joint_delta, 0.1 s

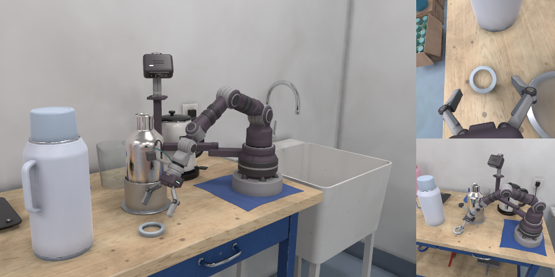R joints 33 61 -13 77 -9 5 8, 333 -278 50, 46 -38 -80, -64 -77 0, 92. Camera 1220 -70 458, -97 -8 -23, -8 100 1

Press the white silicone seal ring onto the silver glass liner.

R498548509430511522513500
